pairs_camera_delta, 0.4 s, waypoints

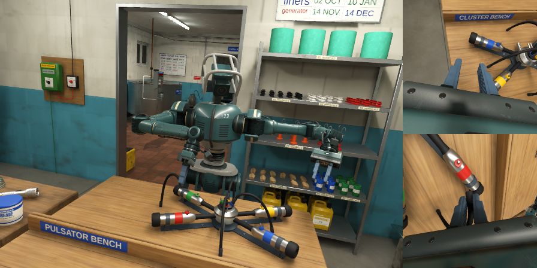R -83 195 1054, -29 94 -20, -12 -24 -96, 13. L 473 178 1009, -46 79 -40, -82 -20 54, 32. Base. Camera 633, 8 -97 -24

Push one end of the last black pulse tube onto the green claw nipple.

R: position x=+107 y=+9 z=+11 rotation rx=+11.0 ry=-18.0 rz=+3.8 grip=-13 | L: position x=+0 y=+0 z=+0
